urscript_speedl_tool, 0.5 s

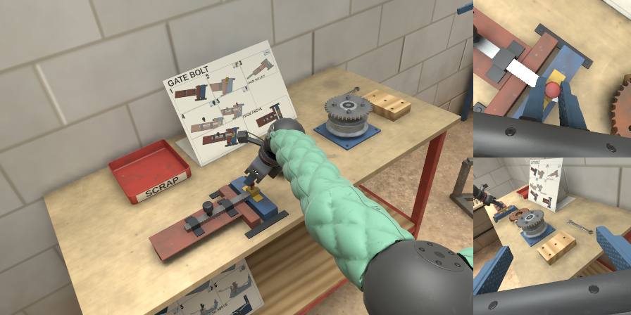R 715 475 1240, -96 27 -7, -5 8 100, 110. L -42 677 762, -46 83 30, 55 0 84, 18. Base. Camera 767, -7 62 78, 99 12 0

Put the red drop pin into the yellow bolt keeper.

speedl(in_tool([0.000, 0.000, 0.001, 0.00, 0.00, 0.00]), a=5) # right
rq_move(0) # right
speedl(in_tool([-0.018, 0.000, 0.028, -0.01, 0.00, -0.01]), a=5) # left
rq_move(255) # left
set_base([0.000, 0.000, 0.000])
